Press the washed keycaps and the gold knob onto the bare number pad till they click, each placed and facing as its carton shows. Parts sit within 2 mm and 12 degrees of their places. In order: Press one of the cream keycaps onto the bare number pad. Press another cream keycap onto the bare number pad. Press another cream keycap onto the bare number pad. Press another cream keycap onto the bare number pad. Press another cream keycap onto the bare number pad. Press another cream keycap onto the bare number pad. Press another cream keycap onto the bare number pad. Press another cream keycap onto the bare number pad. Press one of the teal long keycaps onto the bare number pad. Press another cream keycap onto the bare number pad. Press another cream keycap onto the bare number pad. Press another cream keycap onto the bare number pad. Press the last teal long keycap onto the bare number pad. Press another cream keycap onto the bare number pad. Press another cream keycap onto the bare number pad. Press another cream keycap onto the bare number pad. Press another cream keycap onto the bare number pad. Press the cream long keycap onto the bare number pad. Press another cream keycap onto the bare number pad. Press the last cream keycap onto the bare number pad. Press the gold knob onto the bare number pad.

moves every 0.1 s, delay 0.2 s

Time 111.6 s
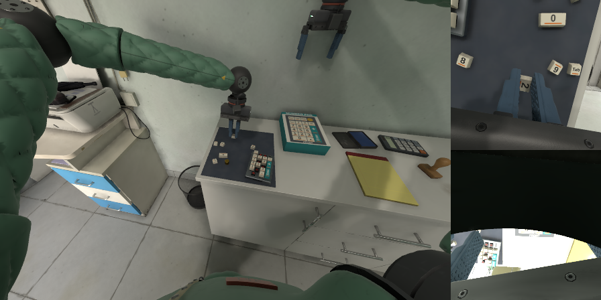C545 R582537409500600500599500511110e661502312 L509602372492598481407500536015e397512347

L519499458499550500500e527501508
L519499459500549500500
L519499460500548500500
L518499462500545500500
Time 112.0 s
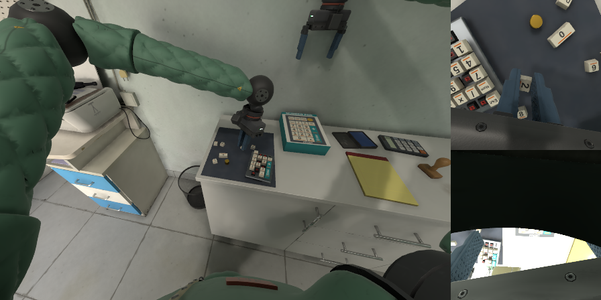C545 R582537409500600500599500511110e661502312 L517602355481598490454500589015e407511349

L515500468499538500500
L511501476499528500500
L507501485500518500500
L503500493500508499500
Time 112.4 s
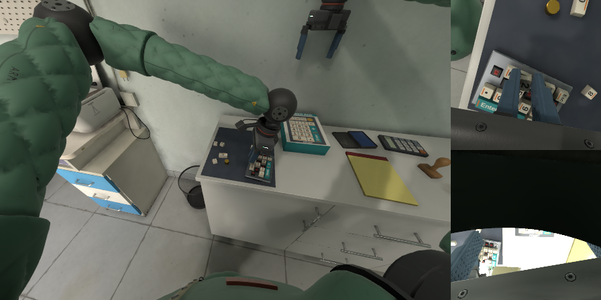C545 R581537409500600500599500511110e660502312 L525602339479598504520500598015e417512352

hold
hold
hold
L500504499500500500500
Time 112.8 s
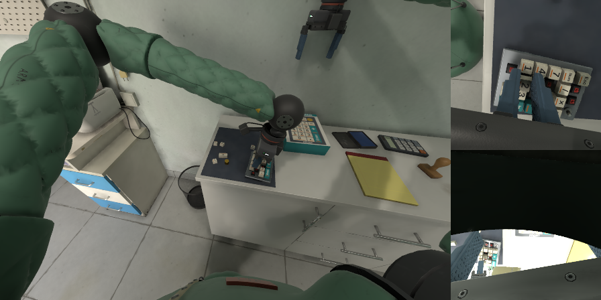C545 R581537409500600500599500511110e660502312 L526603336480598506531500595015e418513352

L501508499500501500500e505507503
L500509499e504507503
L499504499
L499502499
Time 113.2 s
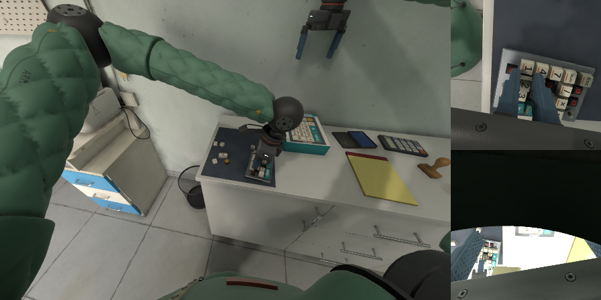C545 R582537409500600500599500511110e661502312 L527605336480598506531500595015e419514353

L499500499500500500510
L500499499500500500505
hold
hold
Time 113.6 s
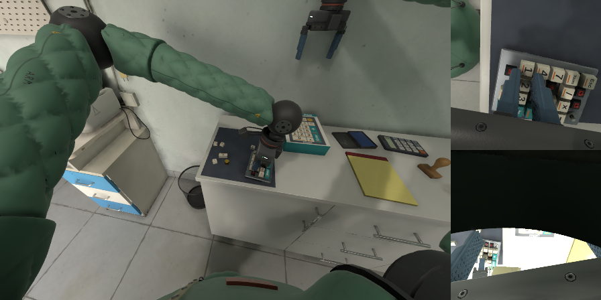C545 R581538409500600500599500511110e661502312 L527607336480598506531500595015e419514353

hold
L499496499
L499493499501500500488
hold
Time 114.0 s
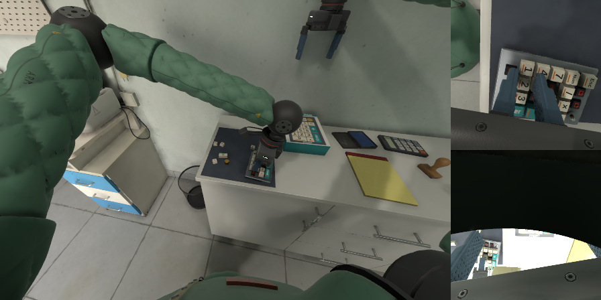C545 R581538409500600500599500511110e660502312 L527607336480598506531500595020e419514353

hold
L499504499
L499509499
L499511499
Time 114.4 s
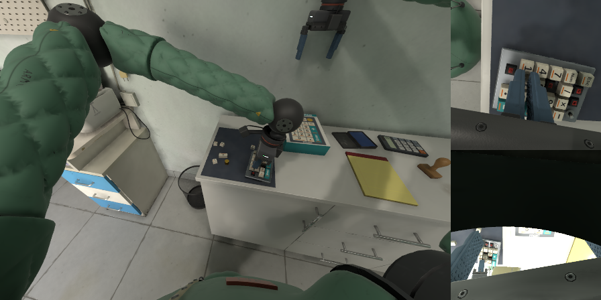C545 R581537409500600500599500511110e660502312 L527605336480598507531500595005e419513353

L500512499
L499513499
hold
hold
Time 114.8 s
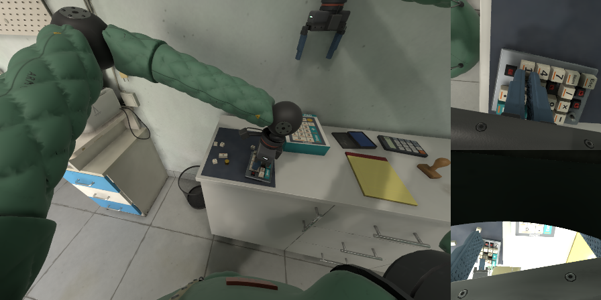C545 R582537409500600500599500511110e661502313 L527607337480598507531499595005e420515354

L499513499499500500500
L499511499
L499502499
L498493499500500500516
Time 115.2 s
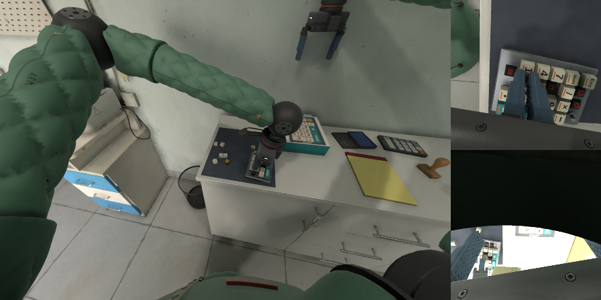C545 R582538410500600500599500511110e661503313 L527607337480598507531500595005e420515354

L493488501500497500500
L485487503500493500500
L470492507500486500500e470497494
L456496512500481500500e457498490
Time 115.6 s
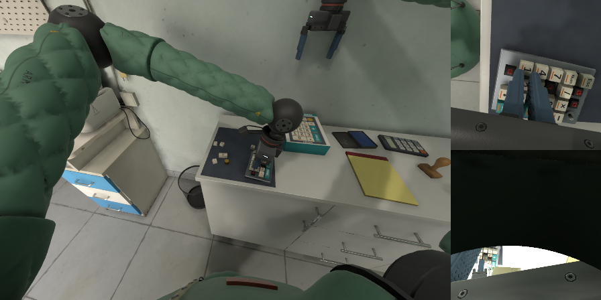C545 R582538409500600500599500511110e660502312 L526605336480598506530500595018e418513352

L444498517500475500500
L439499518500472500500
L442501517500472500500
L449504515500475500500
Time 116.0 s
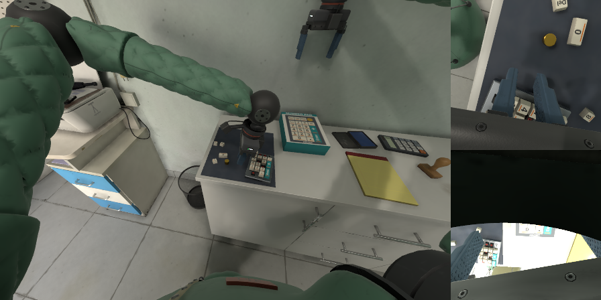C545 R581537409500600500599500511110e660502312 L510603341479598501505500600021e401511348

L464509510500483500500e469507488
L477512506500489501500e484508495
L490508503
hold
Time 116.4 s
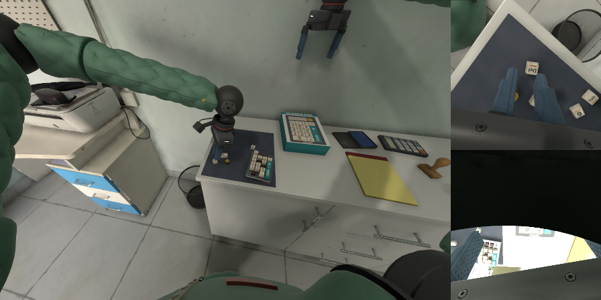C545 R582537409500600500599500511110e661502312 L490605348481598494472501596021e381514340

L499499499501500500500
L499499499
L499499499
L500500499
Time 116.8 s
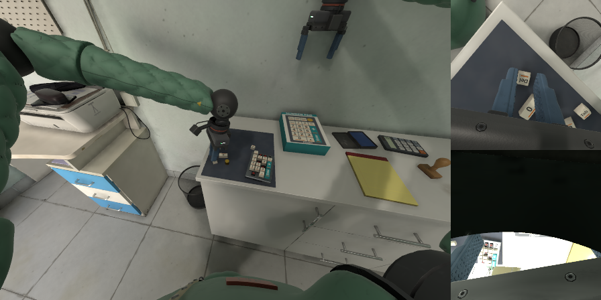C545 R582538409500600500599500511110e661503312 L487608349480598493467500594021e379515340

L500506499
L499512499
L499512499
L499507499
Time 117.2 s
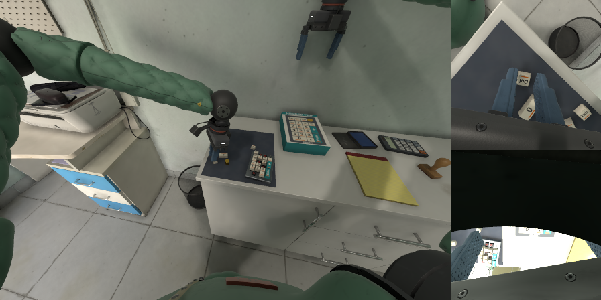C545 R582537409500600500599500511110e661502312 L487609349480598493467500594021e379515340

L499503499
L499500499500500500490
hold
L500499499
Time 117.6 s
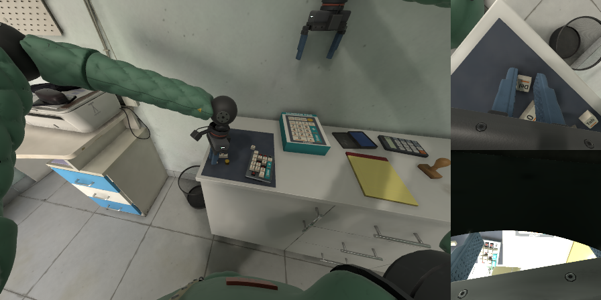C545 R582537409500600500599500511110e661502312 L487613349480598493467500594021e379518341

hold
L499498499500500500495
L499493499
L500486499500499500500
L506477499500497500500
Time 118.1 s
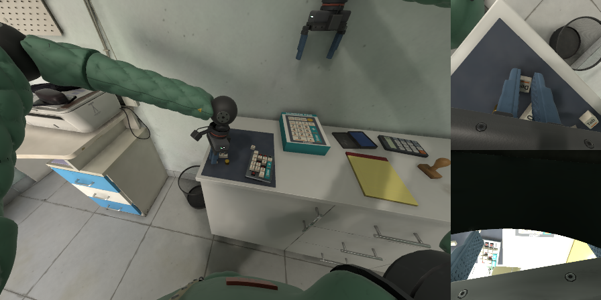C545 R582538409500600500599500511110e661502312 L487612349480598493467500594015e379518341

L514473499500493500500e512488502
L528479500500486500500e526490509
L540488500500479500500e537495515
L552495501500473500500e546499519
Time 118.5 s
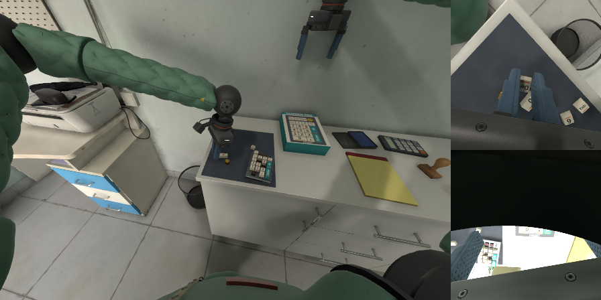C545 R582537409500600500599500511110e661502312 L493603349481598491457500590015e384512341

L559498501501470499500
L563499501501468499500
L563499501501468499500
L557499501500471500500
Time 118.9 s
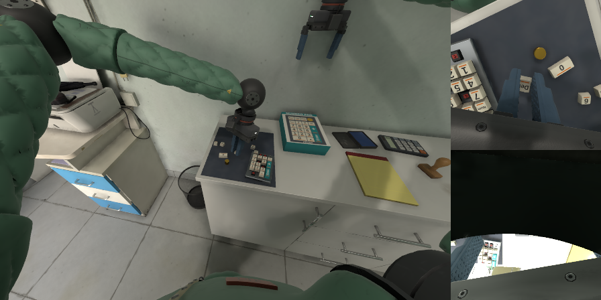C545 R582537409500600500599500511110e661502312 L513602349485598485429500570015e398510347

L548499501500476500500e543502509
L535500501500482499500
L520500500501489499500
L509500500501494499500
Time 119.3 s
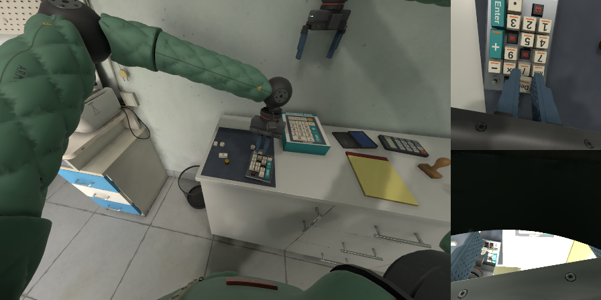C545 R581537409500600500599500511110e660502312 L536602350492598480407499536015e420510352

hold
hold
L499499499
L500500499
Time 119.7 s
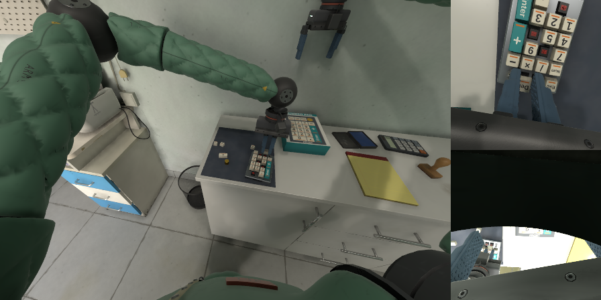C545 R581537409500600500599500511110e660502312 L539603351494598480405500531015e422510352

L500505499
L499510499500499500500
L499510498
L499506498
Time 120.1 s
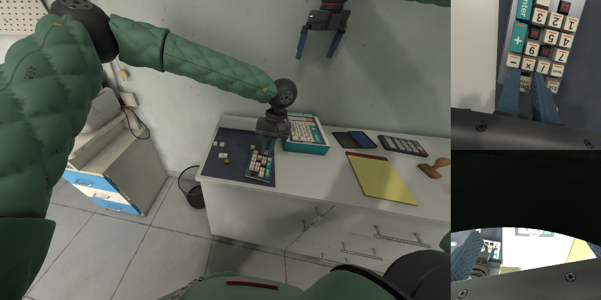C545 R581537409500600500599500511110e660502312 L539605351493598480405500531015e423511352

L499502499
L499500499500500500510
L499499499500500500505
hold
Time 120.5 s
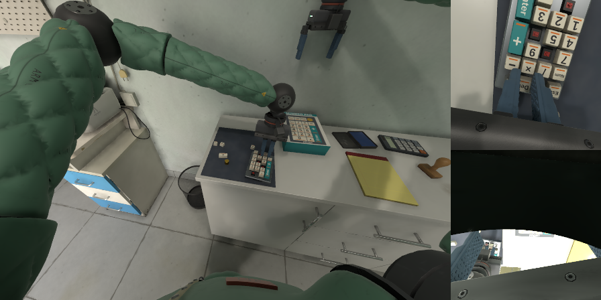C545 R581537409500600500599500511110e660502312 L539607350494598480405500530015e423512353

hold
hold
L500494499
L500491499500500500487
L499492499
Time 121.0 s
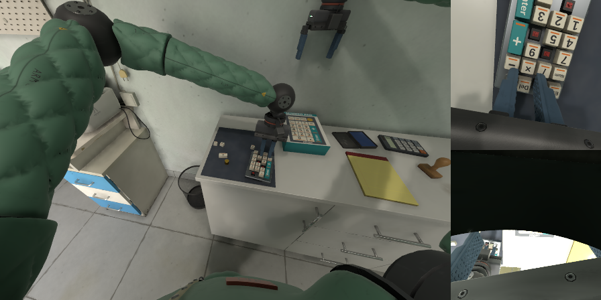C545 R581537409500600500599500511110e660502312 L539607350493598480405500530020e423512353

L499497499
L499503499
L499509499
L499512499
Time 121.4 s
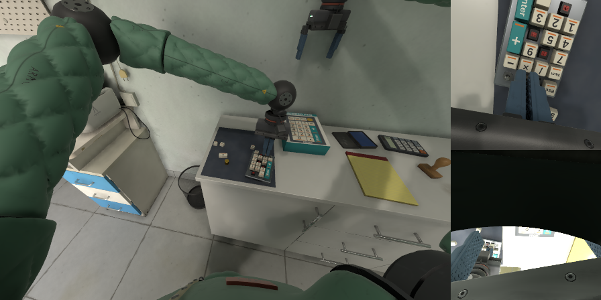C545 R581537409500600500599500511110e660502312 L539605350493598480405500531003e423511352

L499513499
L500513499
hold
hold
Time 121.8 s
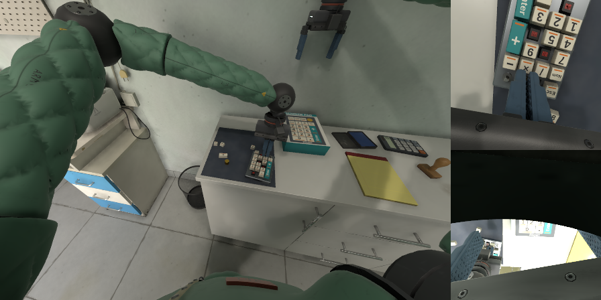C545 R581537409500600500599500511110e661502313 L539607351494598480405500530003e423513353

hold
L499502499
L499493500500501500518
L497489503
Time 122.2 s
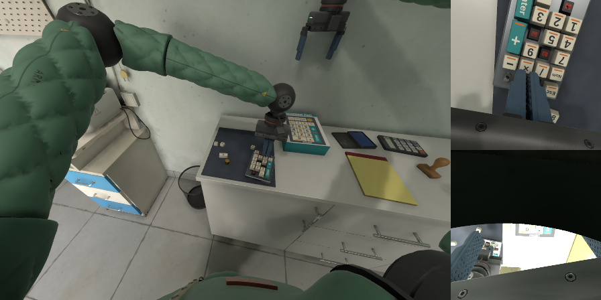C544 R582538410500600500599500511110e661503313 L539607351493598480405500531003e424513354

L493487507501503499500
L487490516501506499500
L483496524500508500500
L482503529500509500500
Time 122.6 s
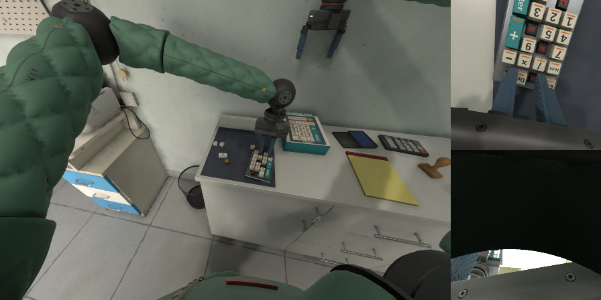C545 R581537409500600500599500511110e660502312 L537603353493598481406500534021e420511352

L482508529500509500500
L485510523500507500500
L491509513500505500500
L496505505
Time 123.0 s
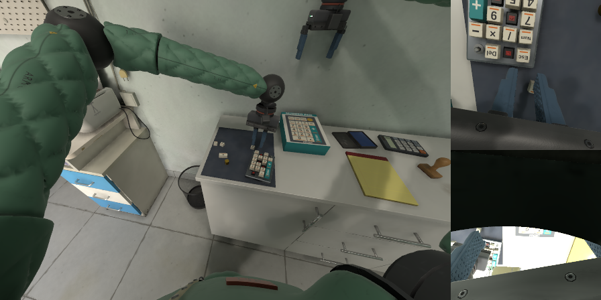C545 R581537409500600500599500511110e661502312 L531605364491598481410500544021e416515353

hold
hold
hold
L499506499
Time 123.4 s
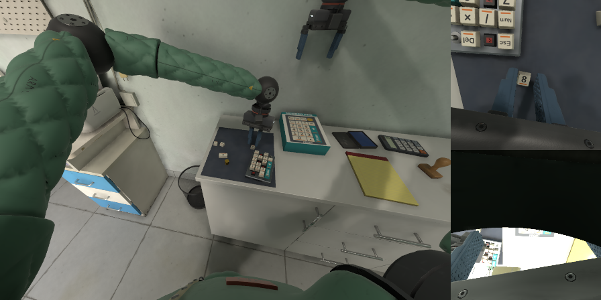C545 R582537409500600500599500511110e661502312 L529608367490598481412500548021e415517353

L499512499e507507503
L499512499e507507503
L500506499501500500500e506507503
hold
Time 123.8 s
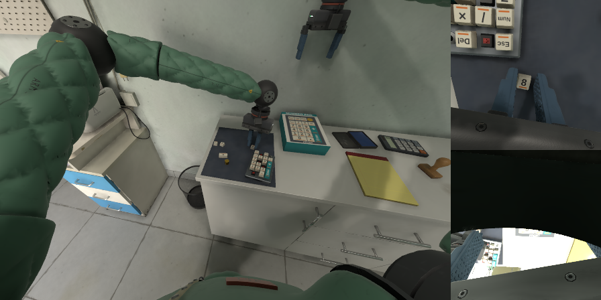C545 R582537409500600500599500511110e661502312 L529611367490598481412500548021e416518353

L499500499500500500490
hold
hold
hold
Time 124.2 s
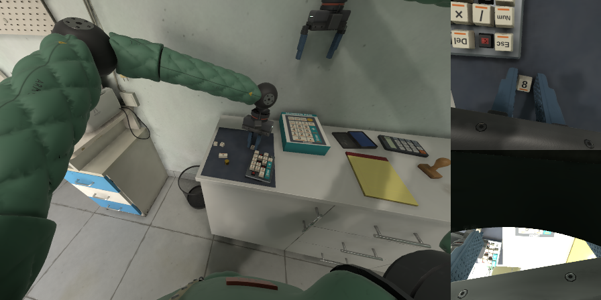C545 R581537409500600500599500511110e661502312 L529613367490598481412500548021e416519354

L500498499501500500495
L500492499501500500495
L499485498500501500504
L499477497500505500500
L498474496500511500500
